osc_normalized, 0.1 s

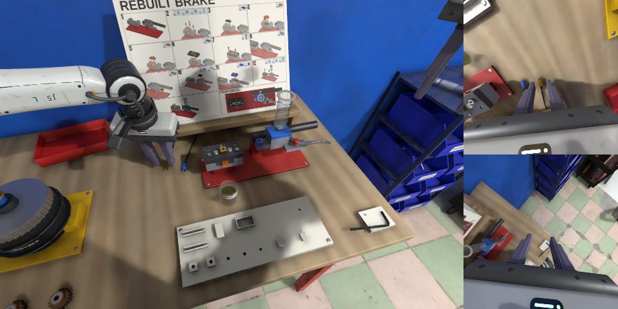R 454 -344 283, 18 -18 -97, -70 -71 0, 48. L 531 183 34, 16 -1 -99, 4 100 0, 30. Base. Head 0 48. Camera 149 0 481, 67 0 -74, 0 -100 0

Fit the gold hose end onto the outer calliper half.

[0.000, 0.000, 0.000, 0.000, 0.000, 0.000, 0.24, 0.001, 0.000, -0.032, 0.000, 0.000, 0.000, 0.54, 0.000, 0.000, 0.000, 0.000, 0.000]
